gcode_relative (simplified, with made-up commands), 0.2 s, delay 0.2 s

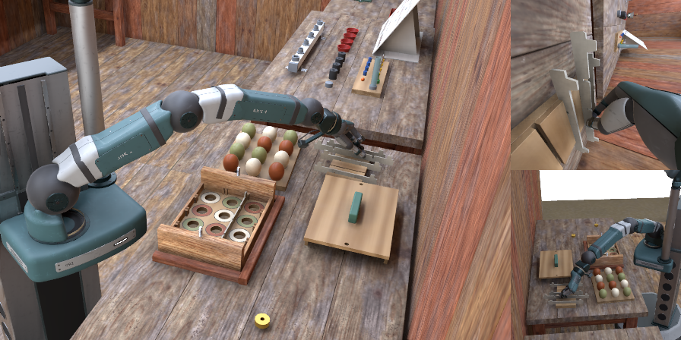R 325 799 39, 66 35 -67, -47 89 0, 0, tips 15 41 124, 17 54 125, 6 44 68. Base. Camera 1128 -404 858, -60 59 -54, 67 74 6

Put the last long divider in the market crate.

G91 G1 X0.0 Y-2.9 Z44.1
M100 (middle) 0.0 0.1 -1.3
